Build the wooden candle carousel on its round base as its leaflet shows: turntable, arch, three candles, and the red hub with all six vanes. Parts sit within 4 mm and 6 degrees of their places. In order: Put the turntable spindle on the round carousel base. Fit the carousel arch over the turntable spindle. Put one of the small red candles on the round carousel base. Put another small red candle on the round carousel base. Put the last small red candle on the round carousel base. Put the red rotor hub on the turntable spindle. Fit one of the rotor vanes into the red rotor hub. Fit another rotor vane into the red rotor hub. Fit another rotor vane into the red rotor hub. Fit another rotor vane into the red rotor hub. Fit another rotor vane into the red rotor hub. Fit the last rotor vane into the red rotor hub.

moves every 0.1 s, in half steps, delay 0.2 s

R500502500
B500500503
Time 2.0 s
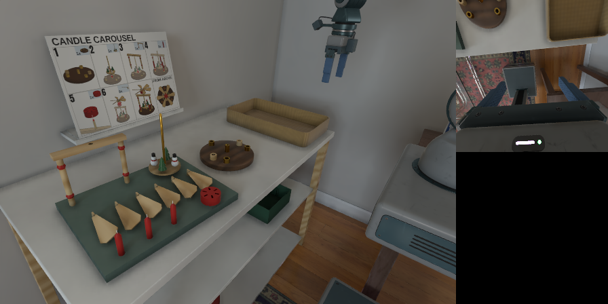C528 R587547473500600499564501577110e615444401

B500500510
B500500520
B500500531
R498502498 B500500541
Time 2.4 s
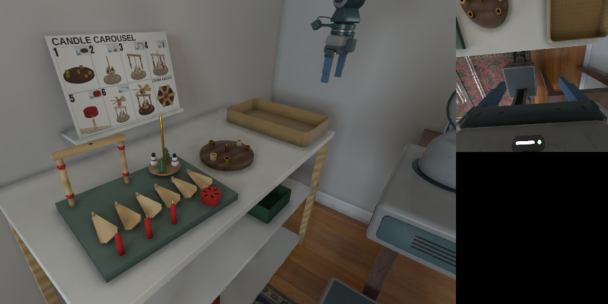C528 R585547471500600499562501578110e614444401

B500500550
B500500557
B500500564
R498502500 B500500570
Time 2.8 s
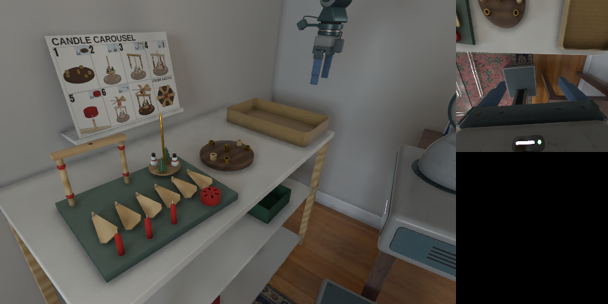C528 R570547462500600499550501586110e609444397

B500500575
B500500579
B500500582
B500500583
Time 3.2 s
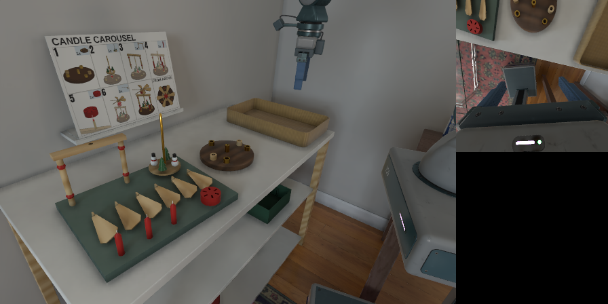C528 R551547445500600499530501595110e603444390

B500500582
B500500581
B500500579
B500500575
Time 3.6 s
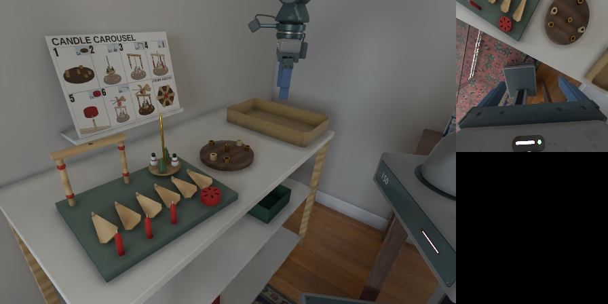C528 R534547421501600499507501600110e598444380

B500500569
B500500563
B500500555
B500500547
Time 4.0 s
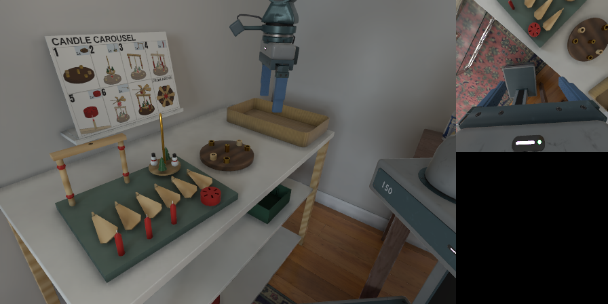C528 R525547398501600499486501599110e596444371

R500502500 B500500538
B500500529
R500502502 B500500518
B500500508
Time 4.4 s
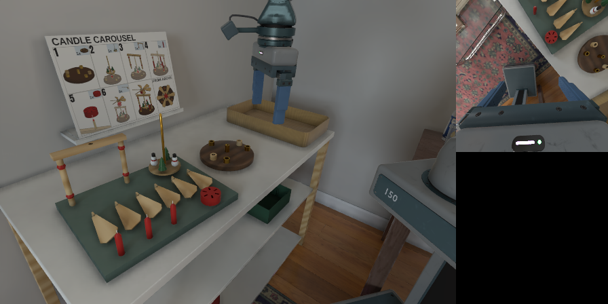C528 R522546384501600500474501597110e596444366

B501500497
B505500487
B509500476
R498504500 B513500466
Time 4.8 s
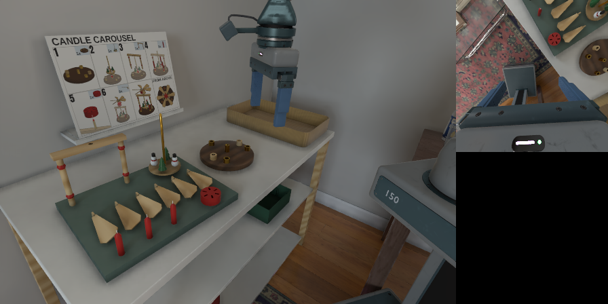C528 R521546384501600499474501596110e595444366

R500504500 B516500457
B519499448
R500502502 B522499440
B525499434
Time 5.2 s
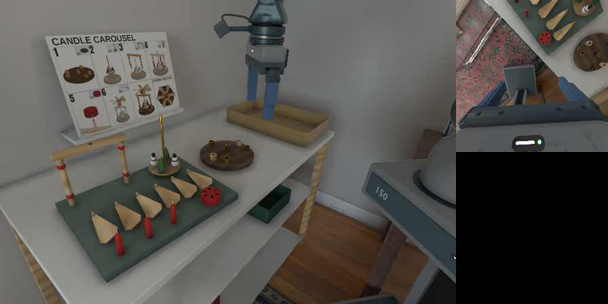C528 R518547397501600499485501599110e589444370

B527498429
B529498422
B531498419
B531498418
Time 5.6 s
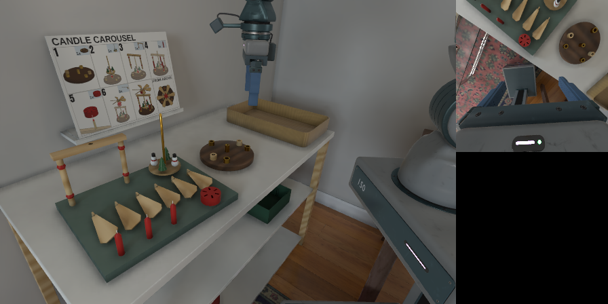C528 R516546419500600499506501600110e580444378

B531498417
B531497417
B531497419
B529498423
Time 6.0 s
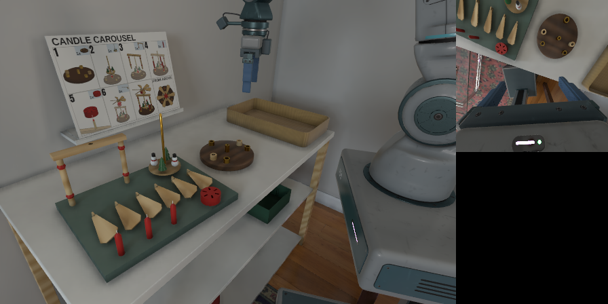C528 R519546445500600499530501595110e571444390

B527498430
B525498434
B523498440
B520499449
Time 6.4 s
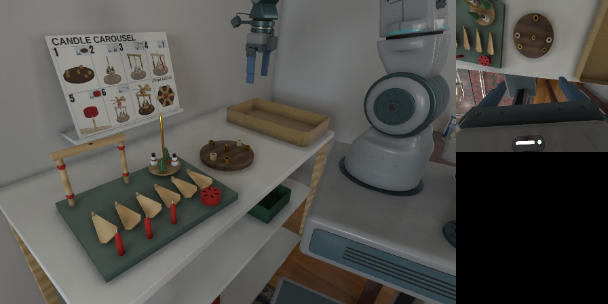C528 R528547467500600499550501587110e567444402

B517499459
B513499467
B509499476
R498502498 B505499487
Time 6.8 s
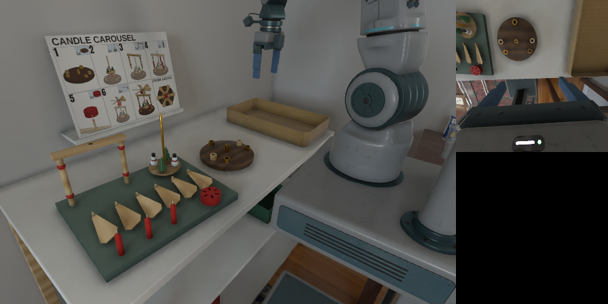C528 R535547480500600499561501579110e565444410

hold
hold
hold
hold
